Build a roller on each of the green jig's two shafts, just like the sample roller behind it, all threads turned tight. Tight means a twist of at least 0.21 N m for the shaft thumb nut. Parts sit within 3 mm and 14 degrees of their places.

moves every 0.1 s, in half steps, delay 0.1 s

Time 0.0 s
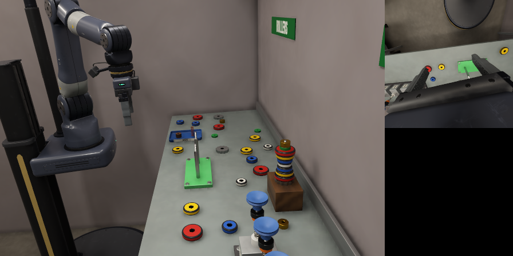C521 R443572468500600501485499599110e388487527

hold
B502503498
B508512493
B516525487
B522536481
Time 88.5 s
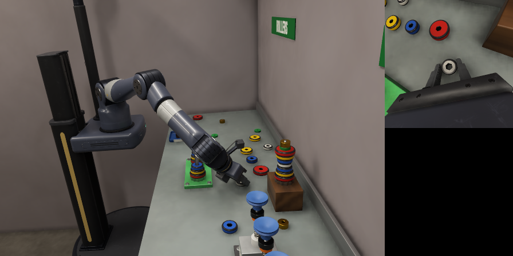C521 R529644482550577540562500422038e454556516

R498500502500500500493
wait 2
R498478500500504500500
R498454502500508500500
R495430506500510500500
R491416511500514500500
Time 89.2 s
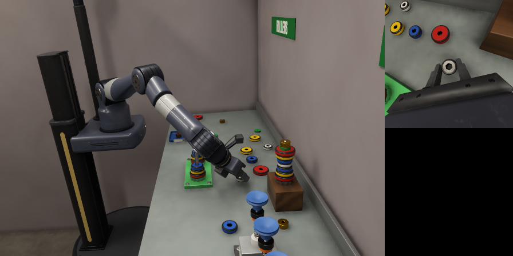C521 R529638482552577538559500419038e453551517

R480408520500518500500
R471412530500522500500
R460422539500524500500
R452430548500526500500
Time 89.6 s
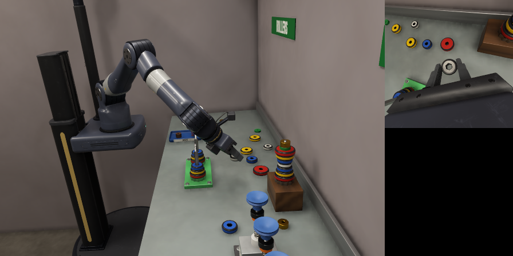C521 R524619486557577530546500411038e448530524

R445446555500526500500
R440458561500526500500
R436466567500526500500
R434472568502526500500
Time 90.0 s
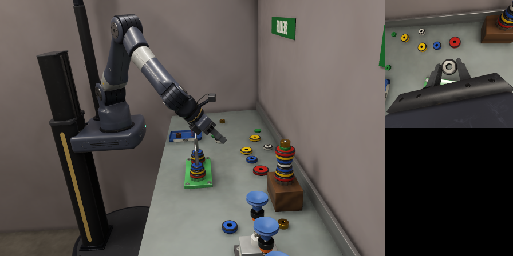C521 R512607498562576517527499404038e437509537

R434476568502526500500
R434478566500524500500
R441482559500522500500
R454486548502518500500
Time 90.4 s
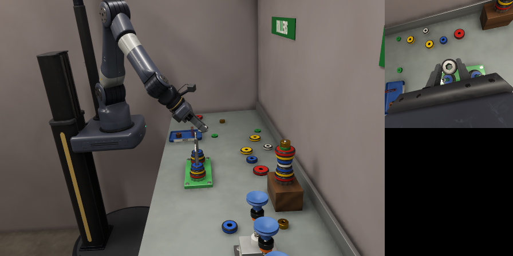C521 R498602513565576504508499400038e425495553

R469496531502514502500
R482508517500508502500
R493508505500504500500
hold
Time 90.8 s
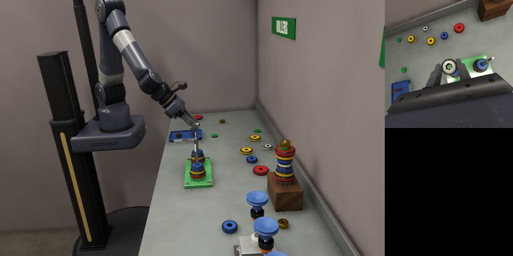C521 R492602519564577499498500400038e420491560

R500500500
hold
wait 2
R500516500500502500500
R500534500500504500500
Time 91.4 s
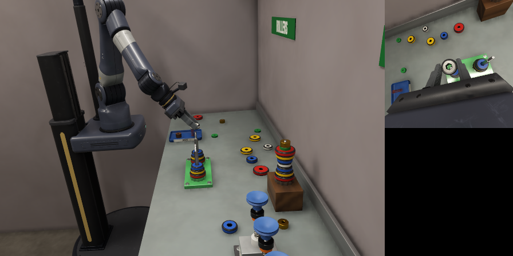C521 R492602519564577499498500400038e420491560

R500542500
R498544500
R500544500
R500546500
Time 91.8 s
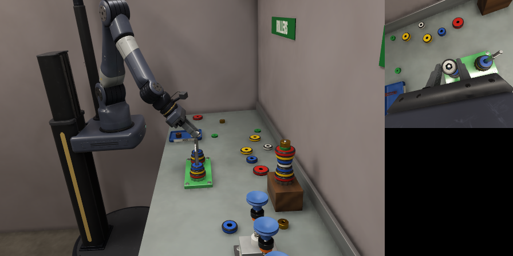C521 R492612519564577498496500400038e425494555

R500552500
R500556500
R500544500
R500528500500500498512
